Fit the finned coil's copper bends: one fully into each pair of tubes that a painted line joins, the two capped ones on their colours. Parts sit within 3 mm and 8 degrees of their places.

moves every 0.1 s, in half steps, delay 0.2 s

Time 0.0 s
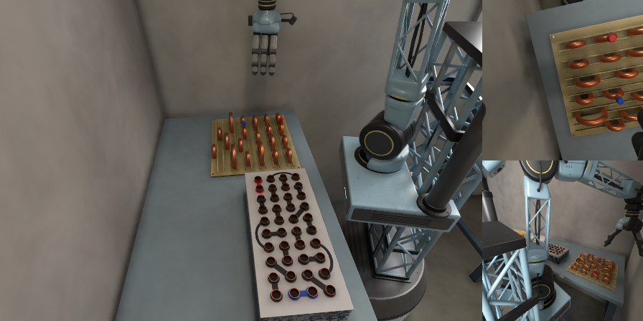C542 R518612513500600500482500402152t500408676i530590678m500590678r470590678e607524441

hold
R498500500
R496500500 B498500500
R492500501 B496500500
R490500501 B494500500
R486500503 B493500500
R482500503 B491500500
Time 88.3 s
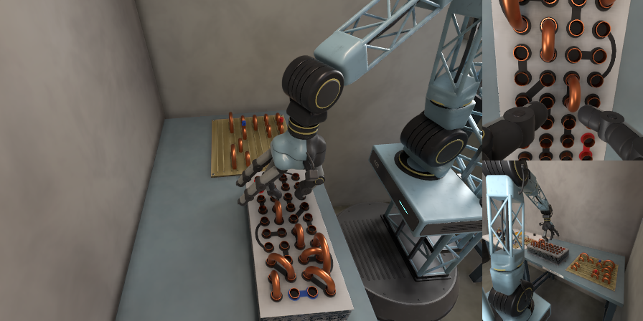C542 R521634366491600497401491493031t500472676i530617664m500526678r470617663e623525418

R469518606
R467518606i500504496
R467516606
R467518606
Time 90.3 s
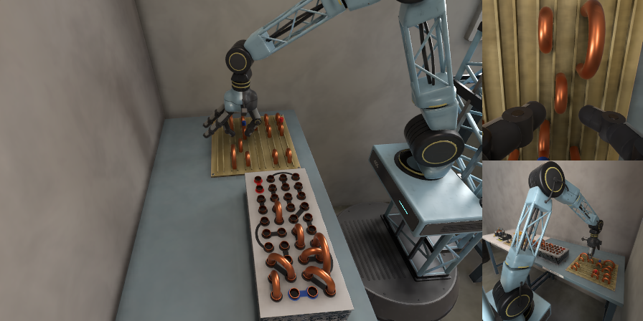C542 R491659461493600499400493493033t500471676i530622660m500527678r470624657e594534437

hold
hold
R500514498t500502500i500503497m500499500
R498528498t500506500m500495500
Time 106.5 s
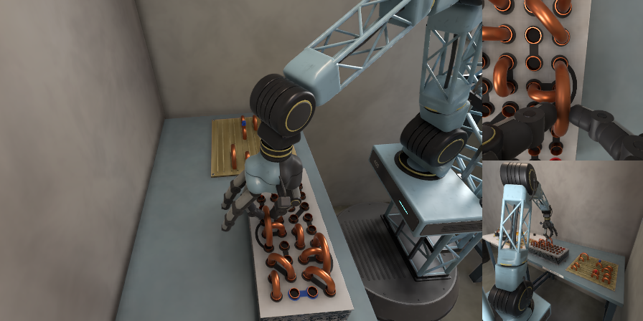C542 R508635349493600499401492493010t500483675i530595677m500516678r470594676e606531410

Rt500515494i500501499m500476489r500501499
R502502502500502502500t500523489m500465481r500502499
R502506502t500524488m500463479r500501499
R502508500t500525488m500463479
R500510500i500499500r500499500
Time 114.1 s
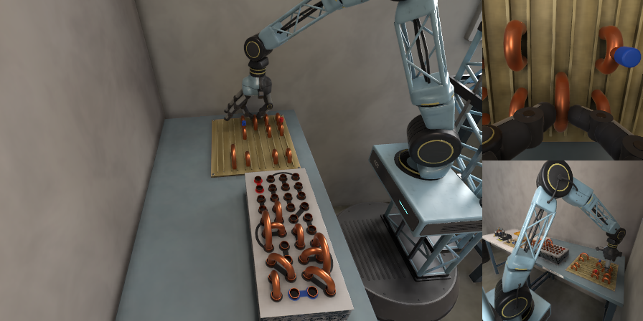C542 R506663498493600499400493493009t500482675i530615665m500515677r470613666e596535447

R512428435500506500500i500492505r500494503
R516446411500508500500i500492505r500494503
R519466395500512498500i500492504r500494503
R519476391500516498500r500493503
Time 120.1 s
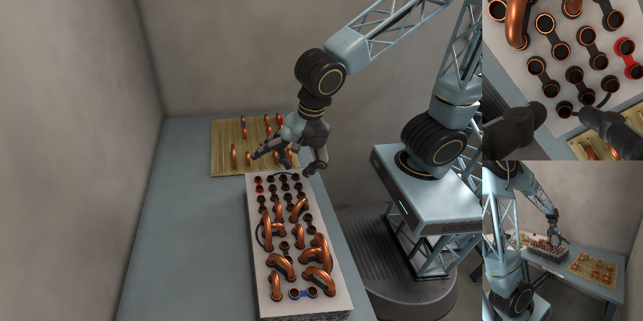C542 R532640394492600503411491545032t500472676i530622659m500527678r470621660e637523424

R507520609502462504500i500502498
R509520609502460504500
R507522609502462504500
R507528607502466504500
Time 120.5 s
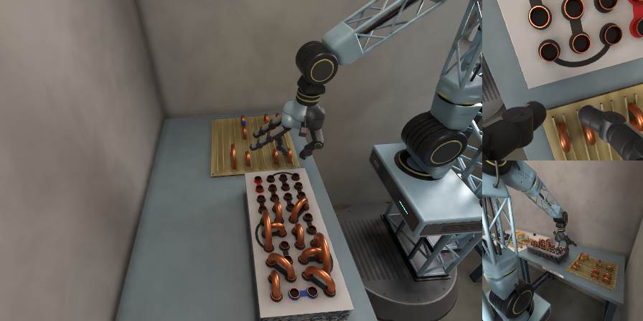C542 R533644417489599501403489519033t500471676i530623659m500527678r470625657e643523427

R507536603502470502500
R505548582502478502500
R504556558502488500500
R502548530502496500500
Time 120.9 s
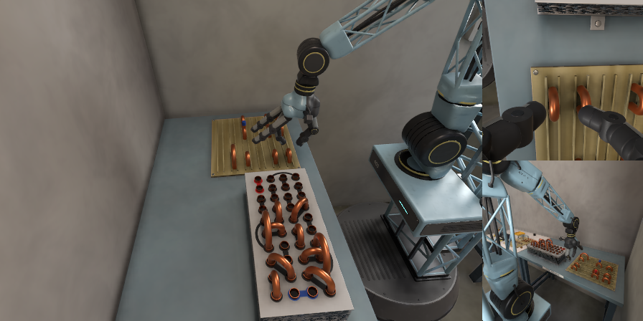C542 R534652440486599498401486494033t500471676i530623659m500527678r470625657e642523429

R501532510
R500516500
hold
hold
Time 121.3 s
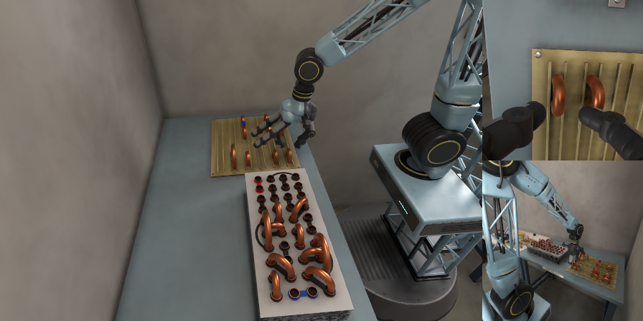C542 R535660444487599498401486492033t500471676i530623659m500527678r470625657e637523429

hold
R502514498t500502500i500502498m500499501
R502528498t500505500m500496501
R500532498m500496500
R500522500t500505500m500494500
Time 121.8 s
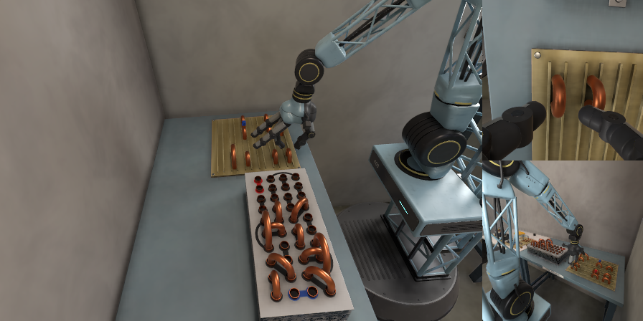C542 R535661443486599499401486493033t500471676i530623659m500527678r470625657e636524429

R502512500t500505500m500494500
Rt500505500m500495500
Rt500505500m500494500
Rt500505500m500494500
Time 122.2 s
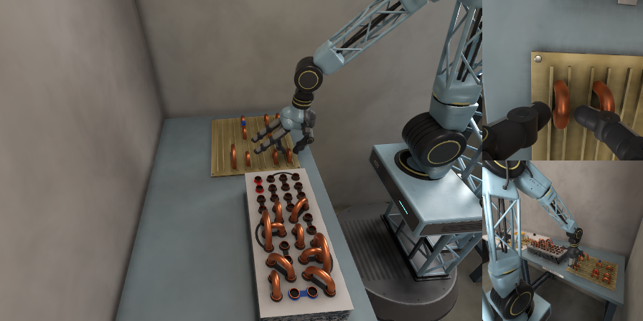C542 R535666443486599499401486492022t500476676i530622659m500521678r470625657e633524429

Rt500505500m500495500
Rt500501500m500498499
Rt500505498i500501499m500491496r500497502
Rt500509496i500497502m500483493r500493506
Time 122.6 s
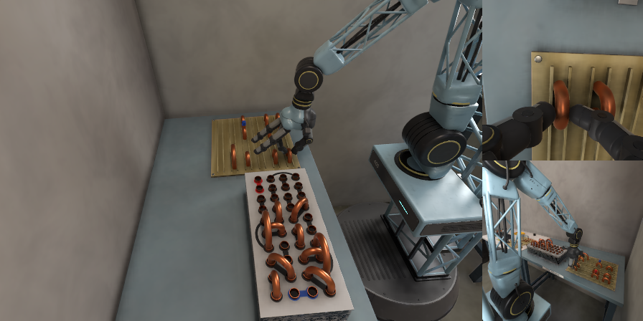C542 R535666443486599499401486493012t500481676i530622659m500516679r470625657e633524429

Rt500513494i500493505m500479490r500493506
Ri500492506m500480491r500492506
R500498500t500513494i500494504m500480491r500492506
R498484500t500513495i500498502r500492506
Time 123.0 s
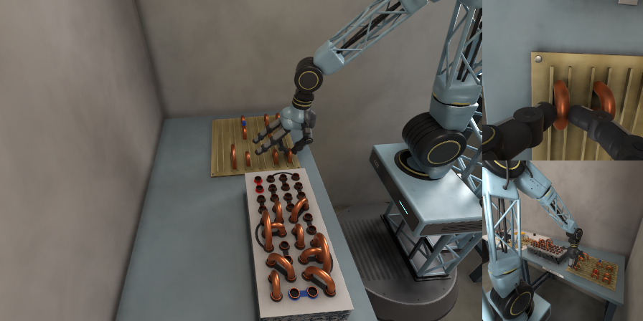C542 R535666443486599499401486493010t500482676i530614666m500515678r470619662e633524429

R498466498r500492505
R499436490i500502499r500492505
R498414476r500492505
R491410449r500492505
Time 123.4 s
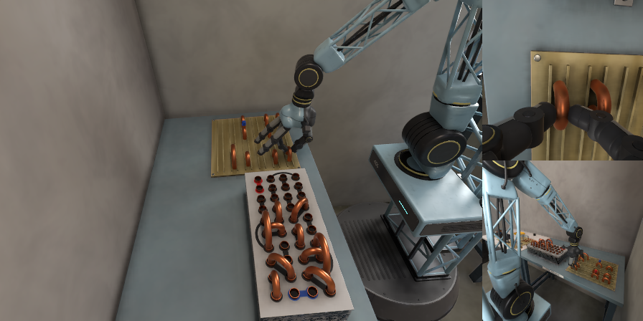C542 R535661443486599499401486493009t500482675i530608670m500515678r470609669e637523429

R487422425r500492505
R484442405
R483458395
R482472387498500498500
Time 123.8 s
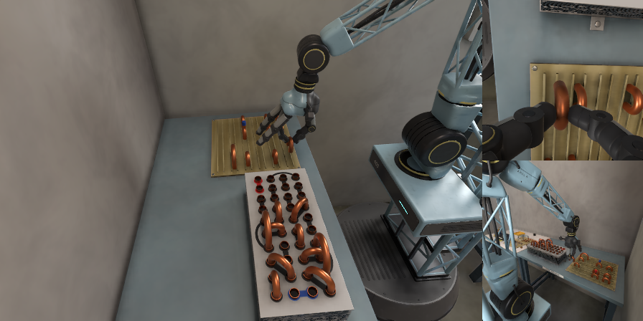C542 R533646434486599499401486493009t500482675i530607671m500515678r470601674e645523429

R480476386
R480478386
R482480387
R484480387498500498500
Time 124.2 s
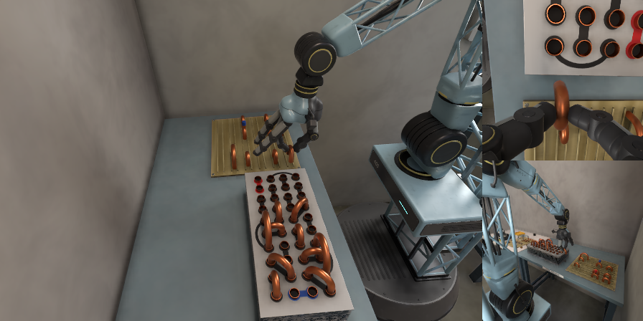C542 R530639411487599499401487493009t500482675i530607671m500515678r470598676e644523427

R482478387
R480480386
R482480385
R482478387
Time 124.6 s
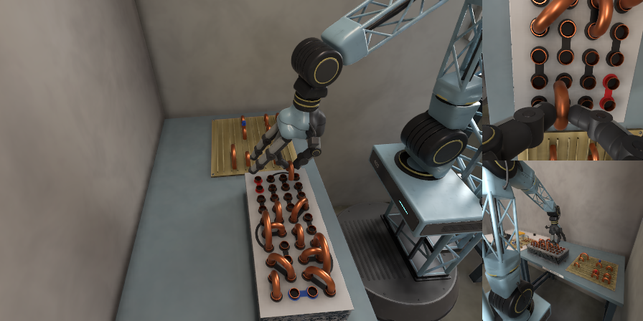C542 R526634388488599499401488493009t500482675i530607671m500515678r470598676e637524424

R482478387496500500500
R482480387
R482486387
R482500387
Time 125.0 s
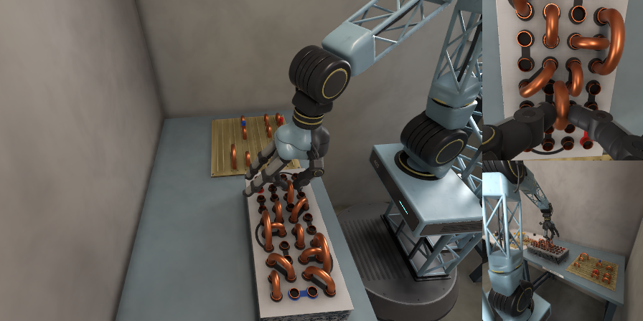C542 R522629362488599498401488493009t500482675i530607671m500515678r470598676e624525418

R481520395
R487546421498498498500
R493562451
R497556482
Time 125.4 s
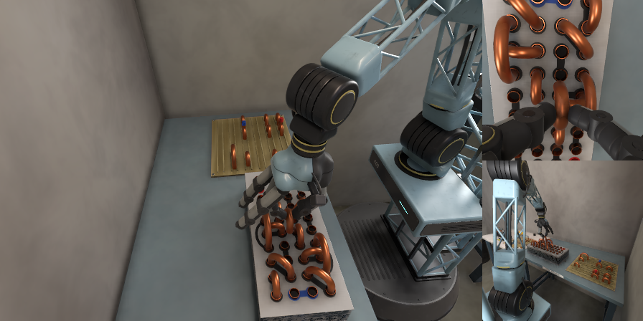C542 R519631339489599498401489493009t500482675i530607671m500515678r470598676e612529409

R500538494
R500516500
R500504502
hold
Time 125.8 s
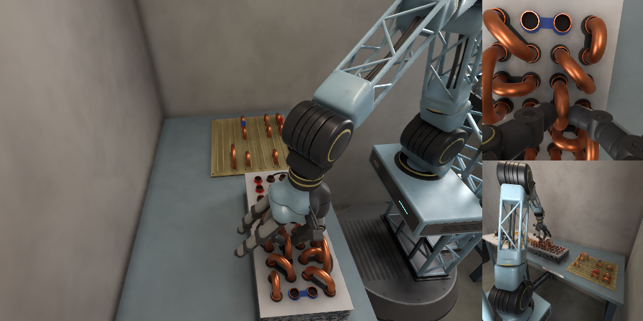C542 R518641335490599497401490493009t500482675i530607671m500515678r470598676e608531407

hold
Rt500516493m500476489r500501499
R500504502t500524489m500465481r500502499
R500506502t500525488m500463479r500501499
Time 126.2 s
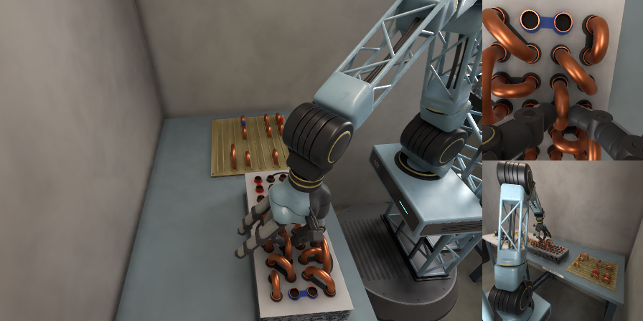C542 R518641335489599497401489493009t500482675i530607671m500515678r470598676e608530407

R498510502r500499500
R500510502r500499500
R500512502i500501499m500463479r500498501
R500512500r500497501
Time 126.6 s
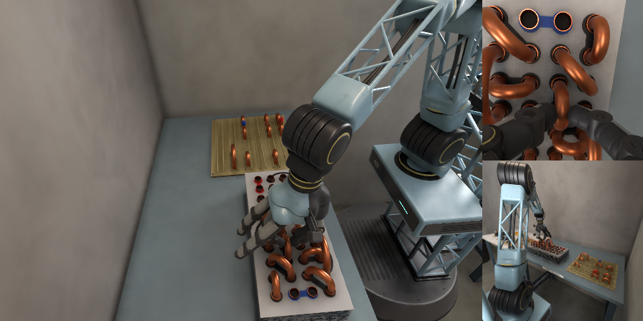C542 R518642335489599497401489493008t500483675i530607671m500514678r470598675e607531407

R500512500
R500512500
R500514502
R500516502
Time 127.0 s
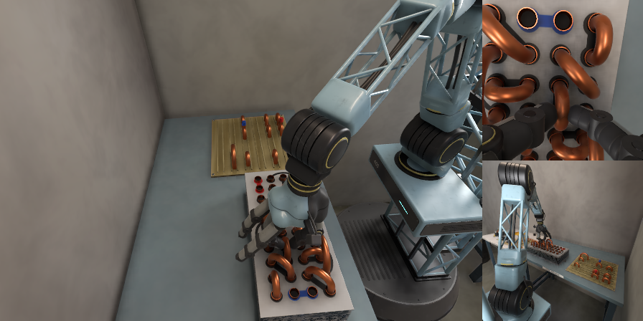C542 R518644335489599497401489493008t500483675i530604673m500515678r470595676e607531407

hold
hold
R500508502
hold
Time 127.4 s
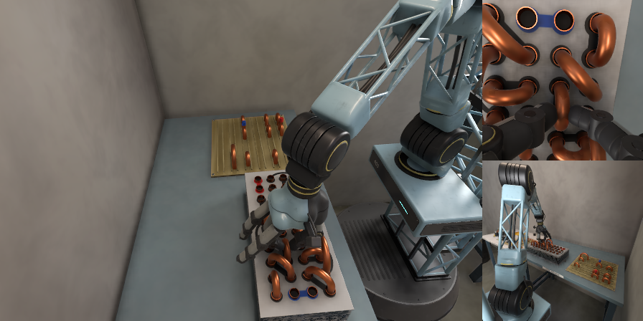C542 R518645335489599497401489493008t500483675i530603673m500515677r470594676e607531406

Rt500519492i500503498m500471486
R500504502t500506497i500501499m500489496
R498500502t500499500i500501500m500500501
R498498500m500501500
R500496500
R500486500t500500499m500501499
R500470504t500497500i500502499m500503500r500504498
R501448518t500492500i500509494m500507500r500513494
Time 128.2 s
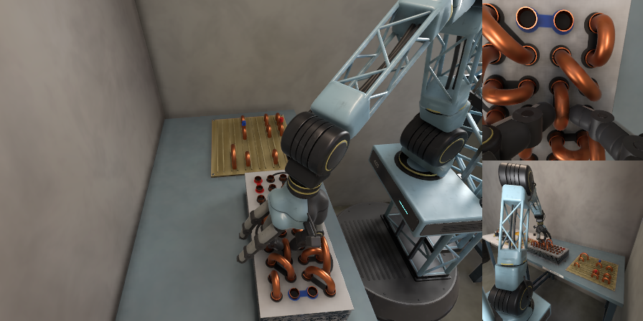C542 R518645335490599497401489493013t500481675i530603673m500517678r470594676e607531406

R501438538t500489500i500513491m500510500r500517491
R503448570t500492501i500509494r500516490
R504472596i500512490m500505500r500514490
R505494611502500500500i500509492r500514489
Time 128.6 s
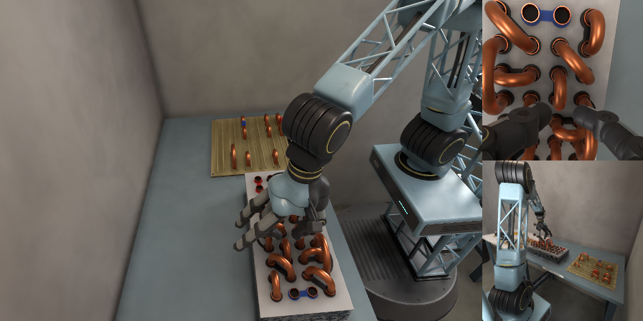C542 R518636339489599497401489493024t500475675i530609669m500522678r470605672e611529409

R505506613502500502500t500499500i500508493
R507512613i500506495r500507494
R507512613
R505512611
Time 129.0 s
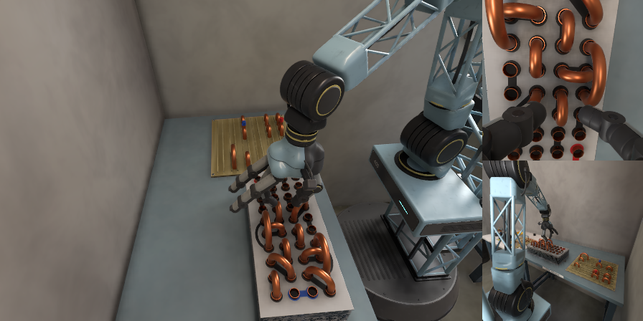C542 R519633359488599497401488492033t500471676i530621660m500527678r470621660e621526417

R505514611502500500500
R505514613
R507512613502500502500
R507512613
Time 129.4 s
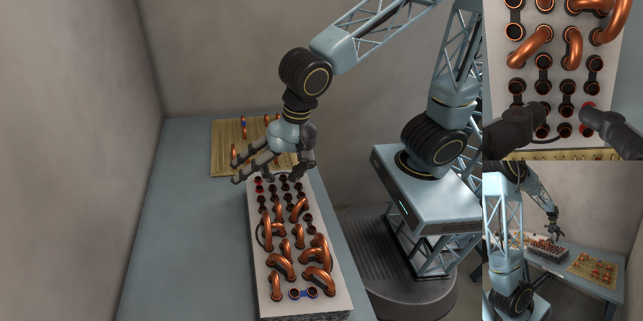C542 R520636382488599497401488492033t500471676i530625657m500527678r470624657e629524422

R507512611
R505514611
R505514613502500500500
R505516611504500502500
